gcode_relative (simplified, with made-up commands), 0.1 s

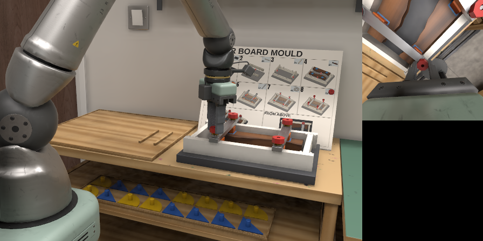R 456 -227 104, 0 0 -100, -69 -72 0, 28. Base. Camera -430 -472 375, 90 35 -27, 36 -93 2

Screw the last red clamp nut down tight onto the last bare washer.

G91 G1 X0.0 Y0.0 Z0.0 A0.0 B0.0 C-6.2 S0.0
